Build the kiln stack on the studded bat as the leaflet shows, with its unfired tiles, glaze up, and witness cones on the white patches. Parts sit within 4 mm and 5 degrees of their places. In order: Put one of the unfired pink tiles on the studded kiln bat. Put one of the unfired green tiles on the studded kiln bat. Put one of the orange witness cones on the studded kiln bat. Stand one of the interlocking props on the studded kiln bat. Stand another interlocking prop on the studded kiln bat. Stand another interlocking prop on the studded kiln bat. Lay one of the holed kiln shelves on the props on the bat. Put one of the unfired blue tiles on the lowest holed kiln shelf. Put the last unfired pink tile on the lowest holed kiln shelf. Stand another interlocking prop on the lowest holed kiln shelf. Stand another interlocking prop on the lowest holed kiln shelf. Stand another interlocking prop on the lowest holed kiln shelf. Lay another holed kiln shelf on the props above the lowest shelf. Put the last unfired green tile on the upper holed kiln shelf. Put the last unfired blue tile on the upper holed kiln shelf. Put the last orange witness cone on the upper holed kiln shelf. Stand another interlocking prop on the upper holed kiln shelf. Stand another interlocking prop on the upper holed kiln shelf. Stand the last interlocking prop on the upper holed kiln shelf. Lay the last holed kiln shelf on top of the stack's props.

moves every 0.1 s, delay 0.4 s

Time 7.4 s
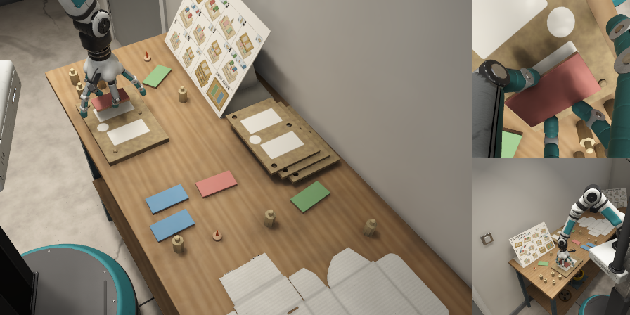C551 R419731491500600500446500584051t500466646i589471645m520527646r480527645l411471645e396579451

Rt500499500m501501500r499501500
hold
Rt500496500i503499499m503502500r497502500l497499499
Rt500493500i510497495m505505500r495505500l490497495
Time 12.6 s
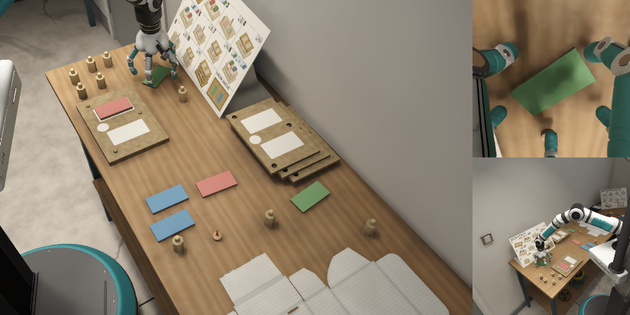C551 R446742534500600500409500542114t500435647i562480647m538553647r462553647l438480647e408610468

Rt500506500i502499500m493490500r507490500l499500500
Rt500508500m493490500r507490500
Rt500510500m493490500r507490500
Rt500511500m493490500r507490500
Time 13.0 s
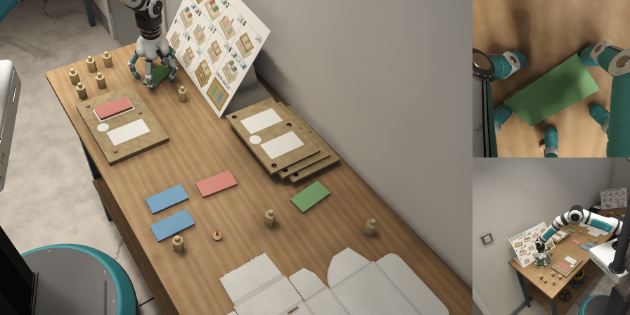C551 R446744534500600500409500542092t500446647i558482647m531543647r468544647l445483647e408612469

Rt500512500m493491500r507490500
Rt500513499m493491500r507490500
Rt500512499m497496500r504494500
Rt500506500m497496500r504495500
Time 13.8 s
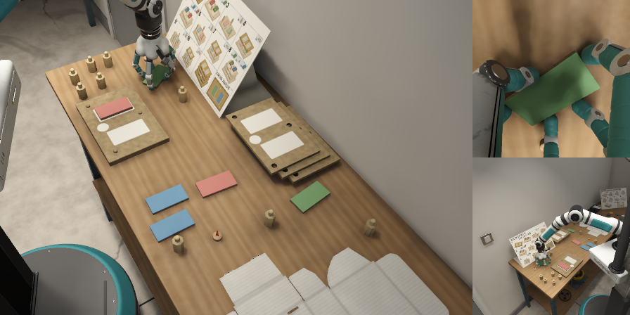C551 R446744534500600501409500542053t500465648i560481647m520527647r480528648l444482647e408611469

R499501499500500500500m492485493r507485493
Rm493485493
hold
Rm494484493r505484494l517505498
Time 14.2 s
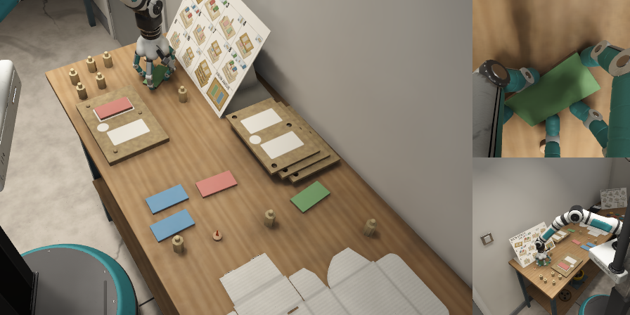C551 R446744534500600500409500542048t500466647i557482646m517526646r484526646l446483646e408612469

hold
R499497498
R499489496501501500500
R497479488501503500500
R494472473500507500500m495484493r504484493l518506497
R491472458500510501500
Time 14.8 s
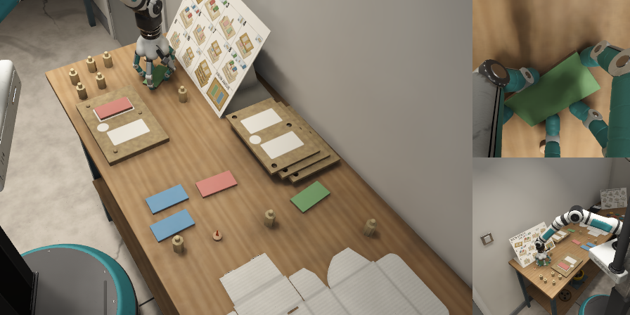C551 R446744534500600500409501542048t500465646i557482646m517525646r483526646l446483646e408612469

R490476447500513501500
R489482441500516500500i482505498m496483494
R488486439499517500500
R488489439499517501500
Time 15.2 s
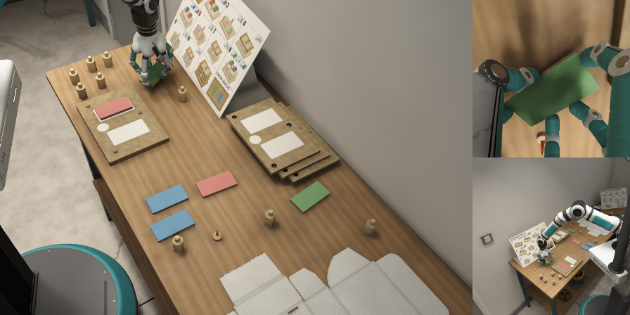C551 R444735524500600500413500550048t500465647i557482646m517525646r483526646l446483646e406598463

R488491439500516501500m497484493r503484494
R488494439500515500500
R488497441499514500500
R489502451499511500500
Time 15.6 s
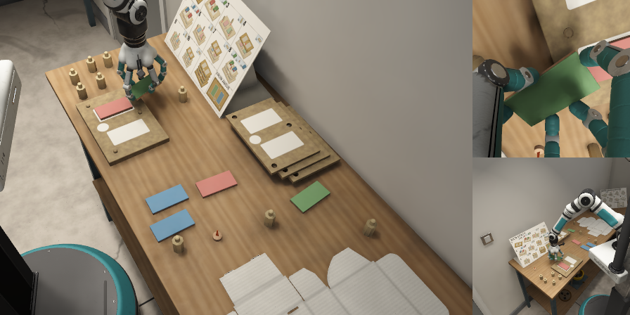C551 R440728498500600501428499569048t500465647i557481646m517525646r483526646l446483646e404583450

R493508467499507500500r502484494
R496509482499504501500i482507498m498484494
R498505492
hold
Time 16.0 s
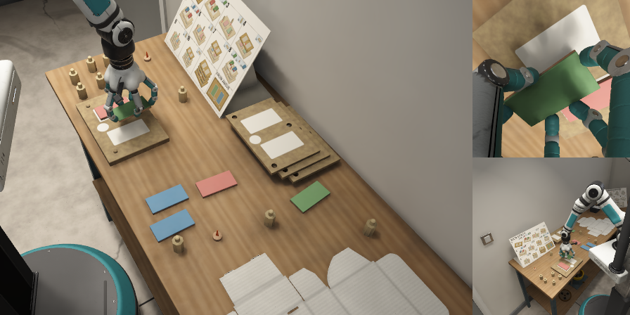C551 R435728475500600501443499582048t500465647i557481646m517525646r483526646l446482646e403574439

R499499499
Rm499483494r501484494
R499505499500500499500
R498517499500501499500
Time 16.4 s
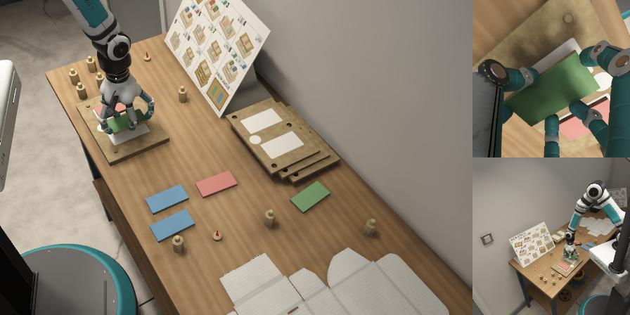C551 R434730470499600500446499584048t500465647i557481646m517525646r482525646l446482646e405575439

R497523499500501499500t500508497i490504499m498492497r502492497l510504499
R498519499500501499500t500501500i499500500m500499500r500499500l501500500
R498511499t500499500i501500500m500501500r500501500l499500500
Rm501500500r499500500
Rt500499500m501500500r499500500
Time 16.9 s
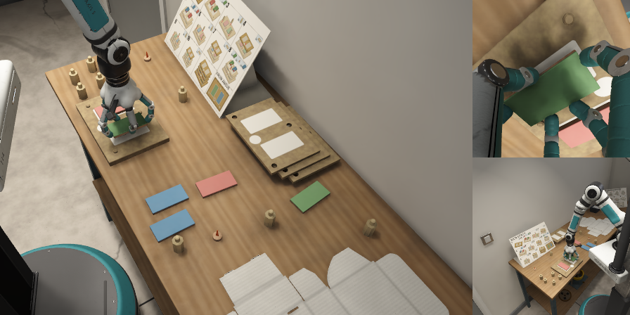C551 R434737470500600500447500585048t500464647i557481646m517525646r482525646l446482646e408579442

R500500499i501500500m501500500r499500500l499500500
Rt500496500i504499500m504503500r497503500l496498500
Rt500487499i508497500m509511500r491511500l492497500
Rt500480499i513496500m515518500r486517500l490497500
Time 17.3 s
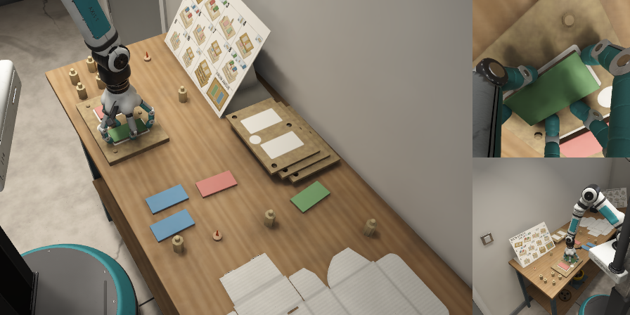C551 R433739470501600500448501585052t500462647i559481646m518527646r482527646l444482646e409581444

Rt500482499i517495499m515520500r486518500l490497500
Rt500488500i517495499m516520499r486518500l490497500
Rt500492500i510497499m515520498r486518498l489497500
Rt500493501i505498501m513518498r487517498l491497500
Ri500500501m503505500
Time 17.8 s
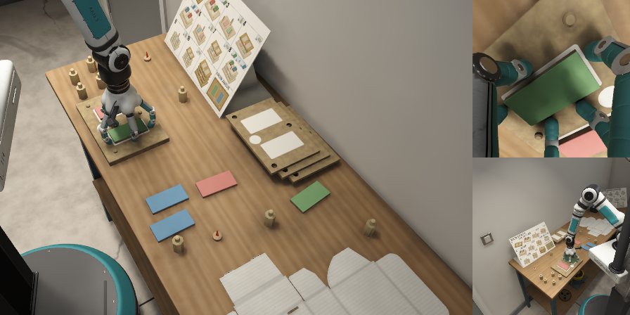C551 R434739470500600500448500585081t500447646i568478647m527538646r473538646l436479647e409581444

Ri498501501m497496501r501500501l499500500
R499497499t500502500m496495502r504495502l502501500
R499489500t500506500i495501500m496494501r507491502l505502500
R500480505500501500500i493502500m495493501r507491501l508502500
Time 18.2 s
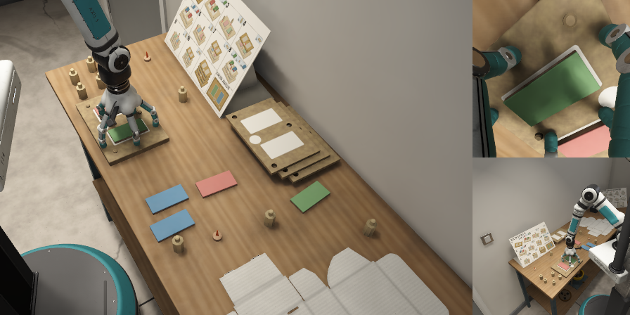C551 R434740470501600500448500585125t500436647i582473646m544560645r457559645l424475647e409581444

R500475521500503500500t500502500i491503500m494492500r507490500l510503500
R501476539500504500500i490503500m493491500r507490500l511503500
R502482554500506500500t500500499i489503500m493491500r507491500l511504500
R503487562501508500500t500502500i489503500m493490500r507491500l511504500
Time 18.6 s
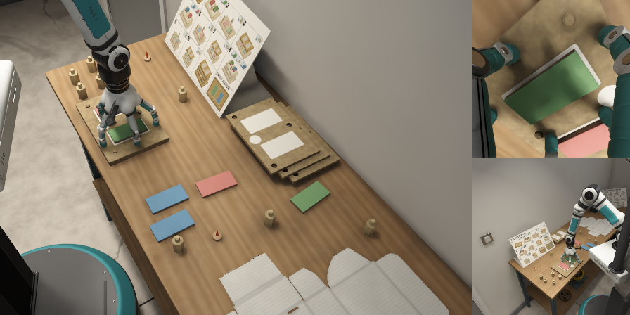C551 R434737471501600500448500585115t500438647i577475647m540554646r461554647l427476647e407579443

R502491565501509500500t500504500i489504500m493490500r507491500l511504500
R502493566501509501500t500506500i489504500m493490500r507490500l511504500
R502495566501509501500t500507500i489504500m493491500r507490500l511504500
R502496566501509500500t500509500i489504500m493491500r507490500l511503500
